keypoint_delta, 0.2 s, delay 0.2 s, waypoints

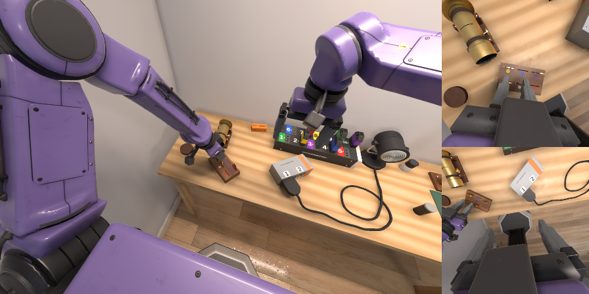R 194 326 277, 0 100 0, 95 0 -31, 94. L -6 556 384, 33 91 23, 57 0 -82, 28. Camera 651, 0 80 60, 100 0 0

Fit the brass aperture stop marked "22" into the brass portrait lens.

R500500500 L510502483500499502499499502
